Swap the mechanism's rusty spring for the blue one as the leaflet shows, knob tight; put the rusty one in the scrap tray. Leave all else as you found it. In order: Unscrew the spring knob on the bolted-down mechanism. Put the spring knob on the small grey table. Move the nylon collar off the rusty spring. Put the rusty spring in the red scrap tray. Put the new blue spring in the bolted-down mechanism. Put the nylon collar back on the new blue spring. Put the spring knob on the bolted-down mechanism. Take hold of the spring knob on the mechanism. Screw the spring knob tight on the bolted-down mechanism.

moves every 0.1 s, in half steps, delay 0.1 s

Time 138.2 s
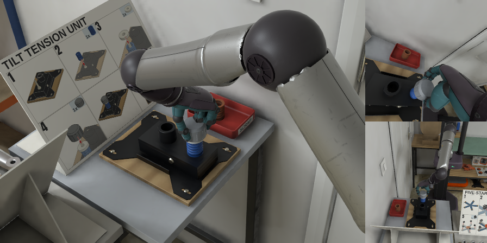C540 R495674453500600501584499554040t499519622i526573625m507575625r490543556l478542551e525580378

R492496502498532504500
R490496503498534504500t530542485
hold
hold
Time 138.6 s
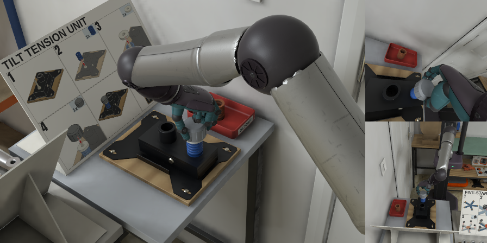C540 R495674454500600501591499541040t498520622i527572625m507576625r490543556l478542551e523583379

R492496502498508504500i494479494m498475491
hold
hold
R492494502t517521497i496489497m500487496
R492492502t500499500i500499500m501500500
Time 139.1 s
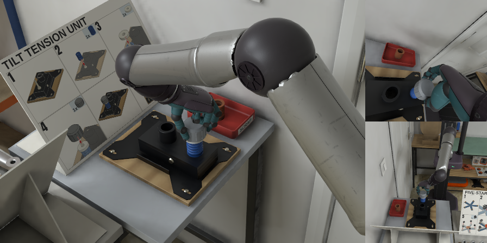C540 R495674453500600501593500538039t498520622i527573625m505575625r490543556l478542551e523583380

R492490502t500498500i500502500m501502500
R494486502t501496500i500504500m501503500
R496468500t506488501i499509500m501508499r500499502l500499501
R500446498t510476501i500522500m501521499r501496504l501497503
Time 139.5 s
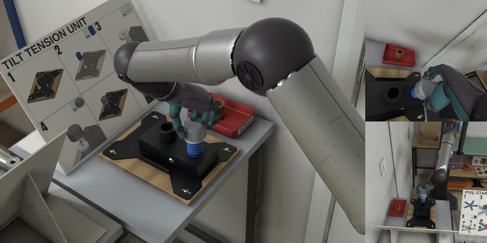C540 R494672454499600501593501536047t497517621i528577625m506581626r490543556l478542551e523584380

R504430494504496504500t514479502i497521500m501525498r500499505l500499504
R509422487508488508500t512489501i497512499m500512499r500499503l501499503
R515432479515480511500i497501500m500498500r500500506l501499506
R521446473521472515500t504502501e565426438
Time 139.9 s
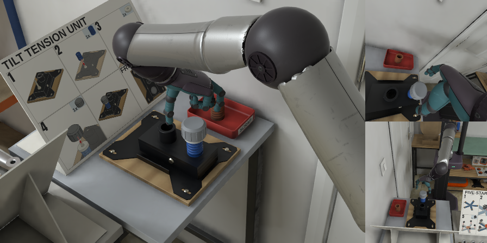C540 R494660453496600504592502539089t512496624i525598625m507602624r490541560l478540555e526578376

R524462469525468519500r500499505
R524470467525468521500r500500502
R524472467525468521500
R524474467527468521500t501500500
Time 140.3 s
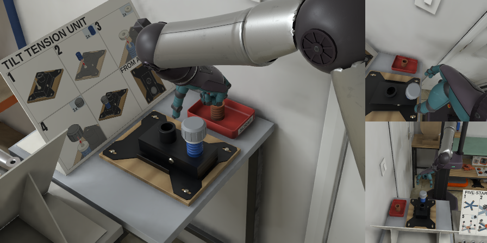C540 R498654448483597516583505556084t514497624i524596626m506597625r490540566l479539559e538566365

R524476469527468519500
R524476469527468519500
R524478471525468519500
R522478471523470519500
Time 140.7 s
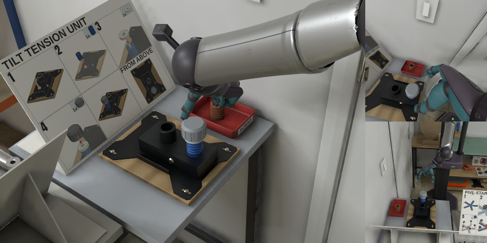C540 R501649443468591527570503572084t515497624i524596626m506597625r490540566l479539559e550558353

R521482475519474515500
R515486481515480513500
R509492487
hold
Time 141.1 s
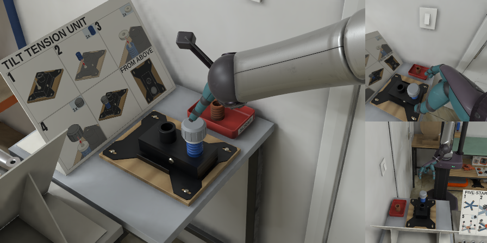C540 R504646440456584531558500582084t515497624i524596626m506597625r490540566l479539559e560555345

hold
hold
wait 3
R504498502
hold
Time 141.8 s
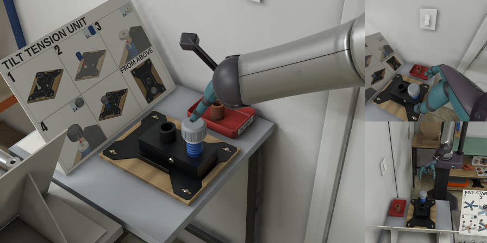C540 R504646439455583531557500582084t515497624i524596626m506597625r490540566l479539559e561554344

hold
hold
hold
hold
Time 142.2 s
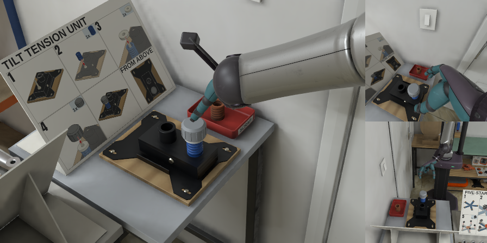C540 R504646439455584531557500582084t515497624i524596626m506597625r490540566l479539559e561554344

hold
hold
hold
hold
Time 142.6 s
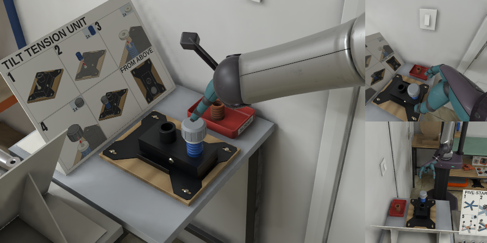C540 R504646439455584531557500582084t515497624i524596626m506597625r490540566l479539559e561554344

done
